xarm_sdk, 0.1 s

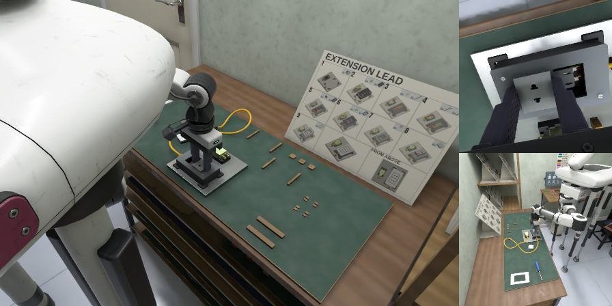R 543 -61 66, 0 2 -100, 39 92 2, 35. Base. Camera -12 -348 636, 71 27 -65, 37 -93 2
arm.set_servo_cartesian([542.8, -60.9, 65.5, 178.9, -0.3, 157.0])
arm.set_gripper_position(272)
base.move(0.0, 0.0, 0.0)

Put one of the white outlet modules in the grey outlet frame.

arm.set_servo_cartesian([543.4, -61.7, 67.5, 179.1, -0.4, 156.9])
arm.set_gripper_position(388)
base.move(-0.1, 0.1, 0.0)
